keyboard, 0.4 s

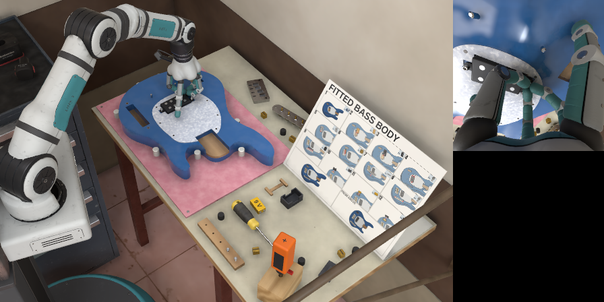R -156 1297 1432, 0 100 0, 100 0 10, 4, tips 0 -9 133, 98 -32 140, 7 8 132, -7 7 133, -104 -34 137. Base. Camera 1354, -1 74 67, 100 2 0

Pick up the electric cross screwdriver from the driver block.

> z10 thumb 0 -7 1 index 8 -2 -5 middle 4 6 0 ring -3 6 0 little -4 -2 -4
